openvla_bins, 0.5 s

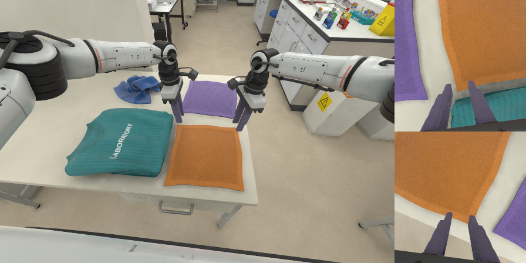R 166 -29 628, -10 66 75, -17 -75 64, 33. L -73 -64 652, 10 66 75, -13 75 -64, 33. Base. Head 6 52. Camera 1364, 0 -62 -78

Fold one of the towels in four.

126 122 146 124 151 158 66 129 137 137 126 123 122 65 128 128 128 128 128
